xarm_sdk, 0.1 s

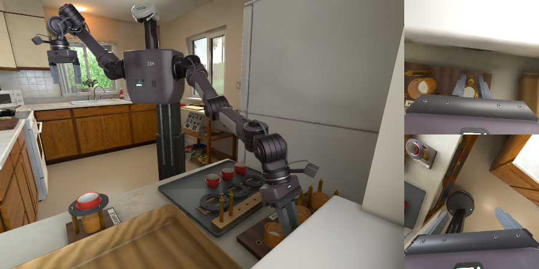R 374 -238 460, 0 0 -100, 0 -100 0, 110. L 594 657 93, 21 31 -92, 82 -57 0, 27. Base. Camera 1059 557 452, -93 -27 -26, -27 96 -1
right.set_servo_cartesian([374.4, -237.6, 459.8, 179.9, 0.1, 0.0])
right.set_gripper_position(850)
left.set_servo_cartesian([594.5, 656.7, 92.7, -179.7, -22.4, 55.0])
left.set_gripper_position(206)
base.move(0.0, 0.0, 0.0)

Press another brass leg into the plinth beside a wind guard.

right.set_servo_cartesian([374.2, -237.5, 459.7, 180.0, 0.1, 0.0])
left.set_servo_cartesian([592.4, 653.6, 105.9, -179.7, -22.2, 54.9])
base.move(-0.1, 0.1, 0.0)
